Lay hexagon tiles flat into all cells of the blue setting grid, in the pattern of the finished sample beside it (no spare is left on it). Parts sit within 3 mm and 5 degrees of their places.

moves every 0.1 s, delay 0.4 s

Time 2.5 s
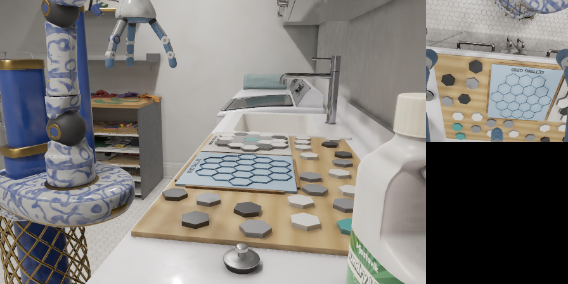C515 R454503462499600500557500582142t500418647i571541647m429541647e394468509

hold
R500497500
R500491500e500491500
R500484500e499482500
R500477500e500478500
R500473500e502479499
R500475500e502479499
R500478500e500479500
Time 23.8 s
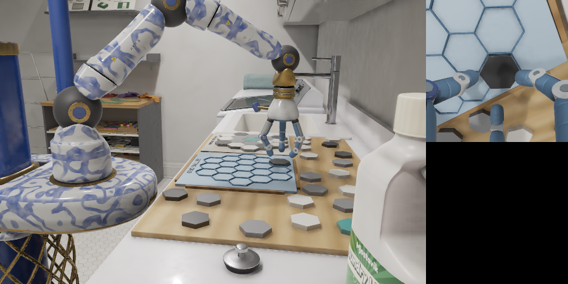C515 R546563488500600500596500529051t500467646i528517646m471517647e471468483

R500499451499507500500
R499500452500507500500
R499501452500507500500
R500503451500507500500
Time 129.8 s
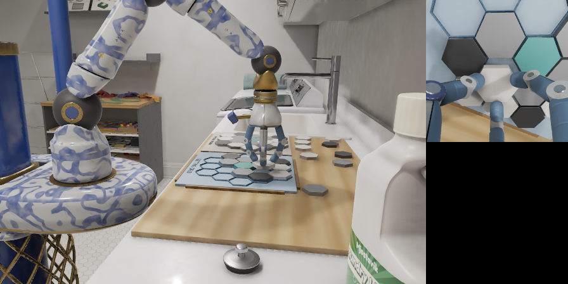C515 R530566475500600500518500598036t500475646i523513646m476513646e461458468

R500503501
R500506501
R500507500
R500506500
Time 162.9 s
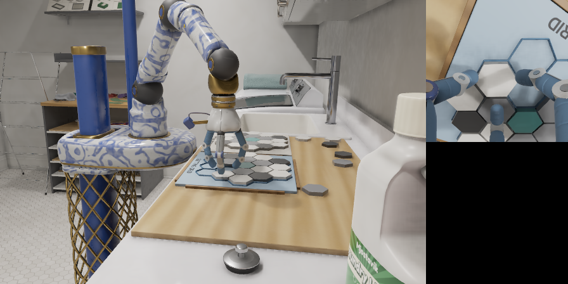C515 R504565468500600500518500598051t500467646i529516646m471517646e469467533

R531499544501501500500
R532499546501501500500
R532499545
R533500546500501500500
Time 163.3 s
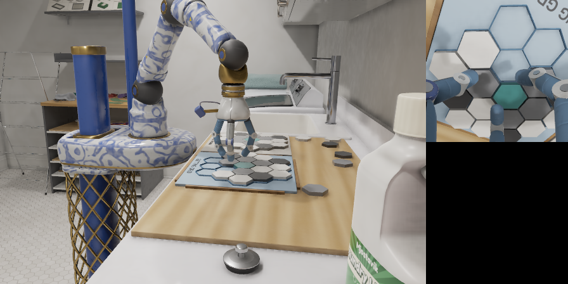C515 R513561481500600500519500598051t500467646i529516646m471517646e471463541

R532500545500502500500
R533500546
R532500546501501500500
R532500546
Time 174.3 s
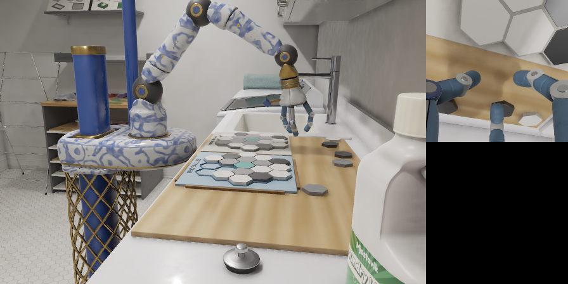C515 R575561551522598501541490591046t500469647i527515647m473515647e492465569

R541506526500504495500
R536509523501504495500
R526510516501503496500
R515510509500503497500
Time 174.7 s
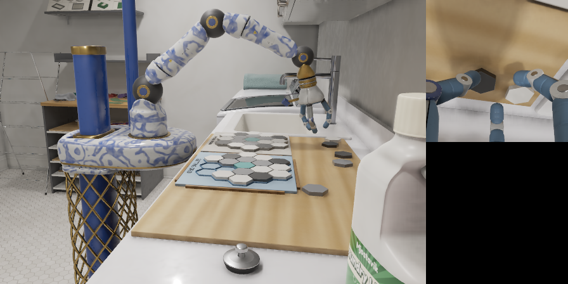C515 R595562564526596500546487588046t500469647i527515647m473515647e503476575

R507506504
hold
hold
hold
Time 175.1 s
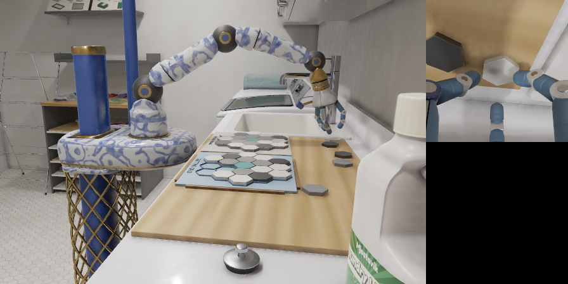C515 R609566572531595499550484585046t500469647i527515647m473515647e511486579

hold
hold
R510501499
R520503498
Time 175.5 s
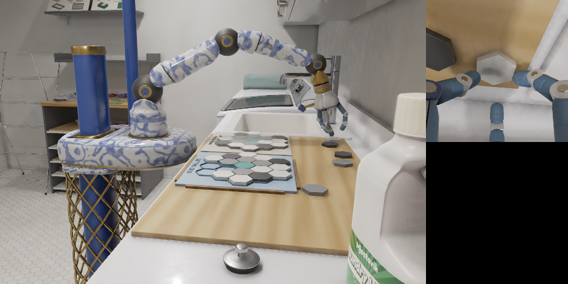C515 R610567573532595499551484585046t500469647i527515647m473515647e511487579

R524505498
R522506499
R515507500
R509508501
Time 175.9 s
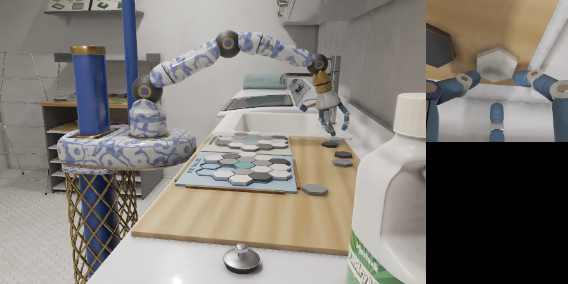C515 R614567572532595499551484585046t500469647i527515647m473515647e514493579

R502507501
R497505500
R489502500
R482500500
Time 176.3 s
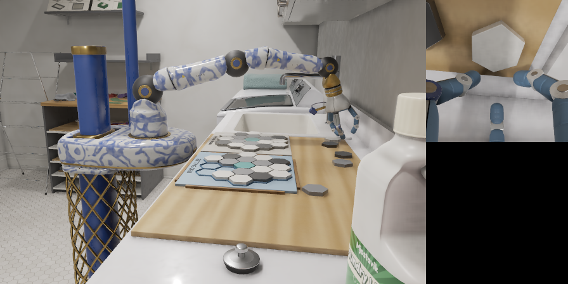C515 R621570572532595499551484584046t500469647i527515647m473515647e520508578

R477499501
R477499500e485468505
R480500500
R484500500
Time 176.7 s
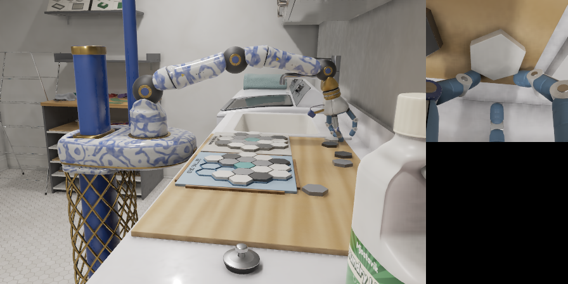C515 R617572572533595499551484585046t500469647i526516647m473515647e516498578

R491498500
R497495500
R500491500
R499489500500499500500t500498500i502501500m498501500
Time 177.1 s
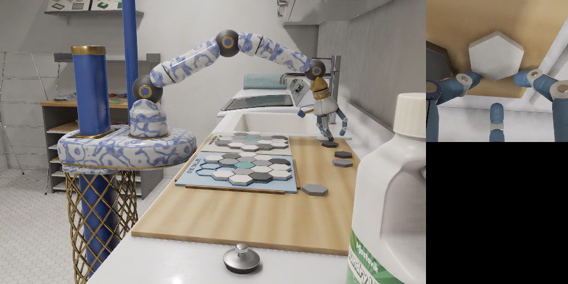C515 R608572572533594499551483585046t500469647i526516647m473515647e511486580

R498492500500496503500
R497497500499493506500t500498500
R495500499499491509500
R492500500498489510500
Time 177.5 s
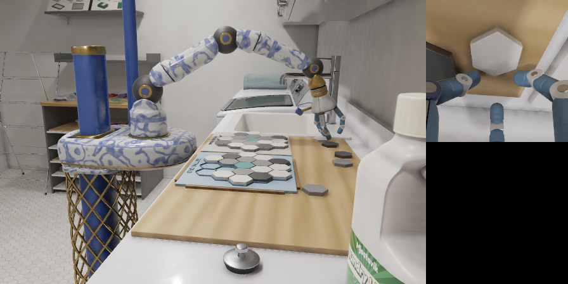C515 R607568572533595499550484585046t500469647i527515647m473516647e509484580

R489501500498488510500
R488501501498488510500
R489500500499489510500
R490500500499489510500
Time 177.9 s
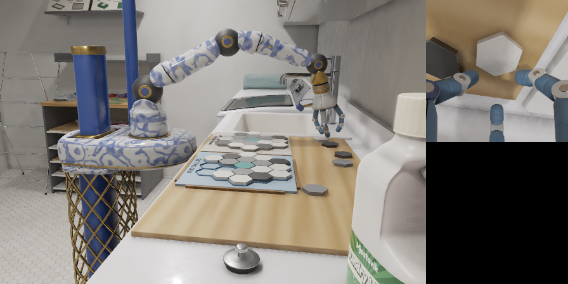C515 R605568572521598501540490591050t500467647i528516647m471516647e512489578

R493501500498490509500
R496501501498493507500
hold
R499500500500499501500
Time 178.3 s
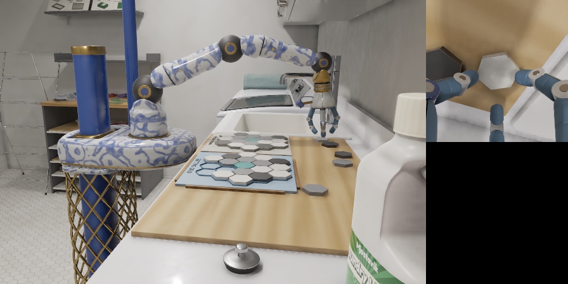C515 R600568573507600501525497597050t500467647i528516647m471516647e515495577

hold
hold
R501504499500496500500
R502508499500492500500
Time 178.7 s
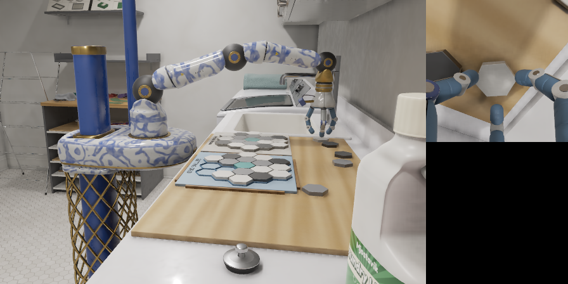C515 R599568573500600500518500598050t500467647i528516647m471516647e517500577

R502509499500494500500
R501508499t500503500i498499500m503499500
R500505499t500505500i496498500m505498500
R500503500t500505500m505497500
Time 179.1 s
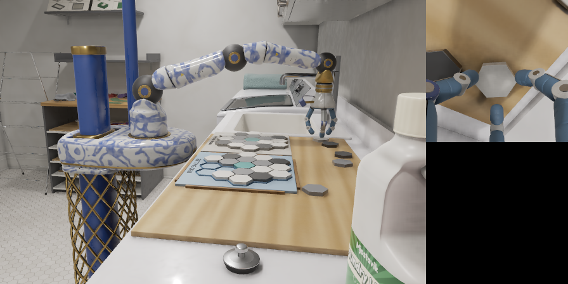C515 R599570573500600500513500599050t500467647i528516647m471516647e518501577

Rt500501500i499499500m504497500
Rt500506498i492495497m507495497
R500500500m507496497
Rt500507498m507496497
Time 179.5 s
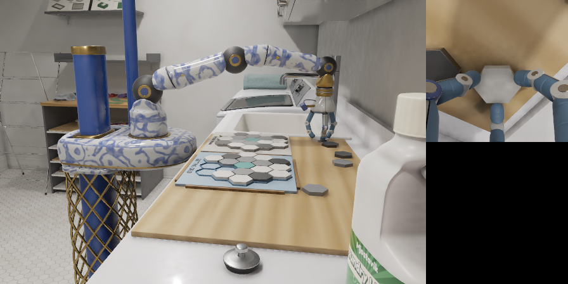C515 R599572572500600500511500599044t500470647i526515647m474515647e518502577

R499500500m506496498
Rt500504499i493497498m507496498
Rt500504499i492496498m508496498
Rt500505498i491495497m509495497
Rt500506498i490495496m510495496
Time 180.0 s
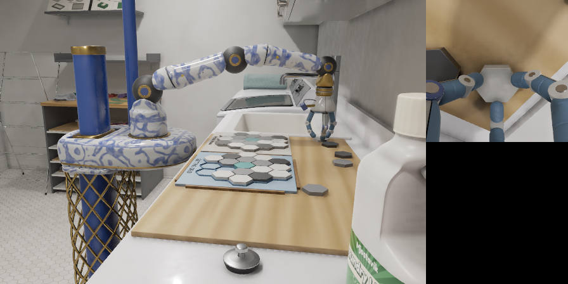C515 R599572573500600500511500599037t500475645i524513646m476513646e518502577

Rt500507497i489494495m512494495
Rt500508497i488493495m513493495
Rt500509497i487493495m514493494
R500500500t500510497i485492494m515492494
R500499500t500511496i484492493m516492493
R500498500t500512495i483491492m517491492
R500495500t500513495i482490492m518490492
R499492499t500513494i481490491m519490491
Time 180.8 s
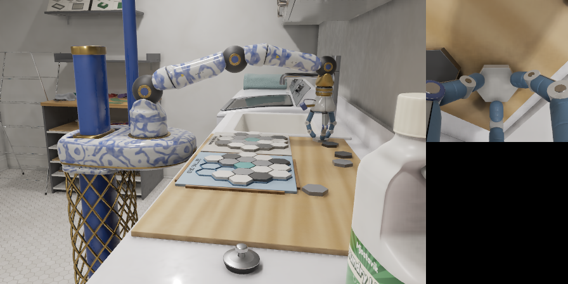C515 R599572573500600500511500599037t500475646i524513646m477513646e518502577

R495488496t500514494i480489490m520489490
R489484491t500515493i479489489m521489489
R480486483t500516493i478488489m522488488
R470490475500501500500t500517493i477488488m523487488
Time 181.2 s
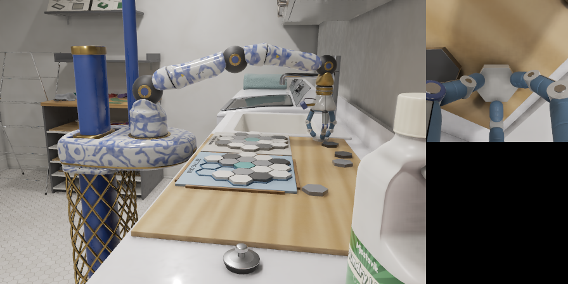C515 R599570572500600500511500599037t500475646i524513646m477513646e518501577

R463495469t500518492i476487487m524487487
R459498466i475486486m525486486
R458499465500501501500
R458500465
